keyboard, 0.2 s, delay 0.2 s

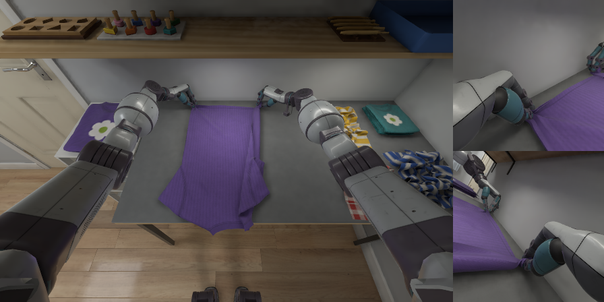R 190 661 810, -38 85 37, -61 -52 60, 0, tips 21 48 154, 31 63 155, 7 63 153. L -187 662 810, 48 87 7, -30 24 -92, 0, tips 18 -49 153, 30 -61 155, 3 -61 154. Base. Head 0 54. Camera 1489, 0 81 59, 100 0 0

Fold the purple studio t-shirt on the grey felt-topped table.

R> k1 l1 L> r1
